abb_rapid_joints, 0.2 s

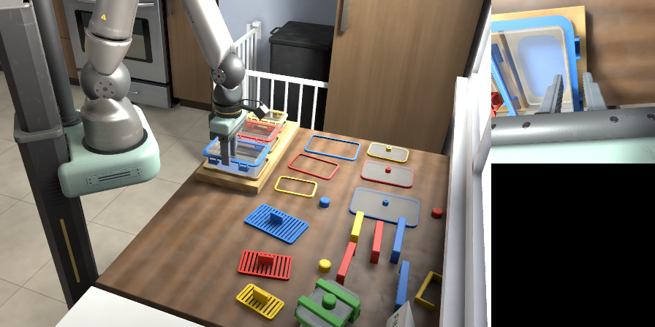R joints 8 14 -30 142 15 27 -8, 286 -184 79, 0 0 -100, -69 -72 0, 26. Torso joints 495. Base. Camera -36 -1087 686, 31 78 -55, 93 -37 1
MoveAbsJ [8.5,13.7,-30.3,142.0,15.2,27.0,-7.9], vmax, fine, tool0;
g_MoveTo 26.2;
Set_torso [495.4];
Set_base [0.0,0.0,0.0];

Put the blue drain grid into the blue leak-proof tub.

MoveAbsJ [6.9,10.8,-33.0,139.6,11.1,31.9,-4.1], vmax, fine, tool0;
g_MoveTo 30.2;
Set_base [-0.2,-0.1,0.0];
